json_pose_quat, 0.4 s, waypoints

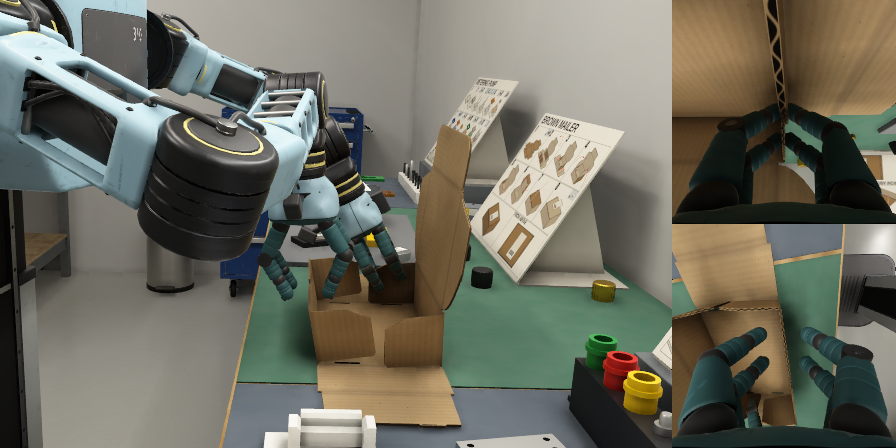R 359 -20 89, 10 1 -99, -99 -1 -10, 34, tips 19 -25 131, 19 25 131, -19 26 131, -19 -25 131. L 454 177 45, 48 5 -87, -10 100 0, 0, tips 19 5 130, 19 -7 131, -19 -6 130, -19 6 130. Base. Camera 458 -860 357, -8 97 -22, 99 9 4
{"right": {"position": [0.359, -0.020, 0.089], "rotation": [0.039, -0.709, 0.704, -0.035], "gripper": 0.034, "thumb": [0.019, -0.025, 0.131], "index": [0.019, 0.025, 0.131], "middle": [-0.019, 0.026, 0.131], "ring": [-0.019, -0.025, 0.131]}, "left": {"position": [0.454, 0.177, 0.045], "rotation": [0.251, -0.047, 0.967, 0.012], "gripper": 0.000, "thumb": [0.019, 0.005, 0.130], "index": [0.019, -0.007, 0.131], "middle": [-0.019, -0.006, 0.130], "ring": [-0.019, 0.006, 0.130]}, "base": [0.000, 0.000, 0.000]}

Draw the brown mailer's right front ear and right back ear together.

{"right": {"position": [0.381, -0.029, 0.098], "rotation": [0.030, -0.572, 0.819, -0.028], "thumb": [0.019, -0.025, 0.130], "ring": [-0.019, -0.025, 0.132]}, "left": {"position": [0.454, 0.178, 0.042], "rotation": [0.249, -0.047, 0.967, 0.014], "thumb": [0.019, -0.023, 0.111], "index": [0.019, 0.032, 0.098], "middle": [-0.019, 0.031, 0.101], "ring": [-0.019, -0.031, 0.098]}}
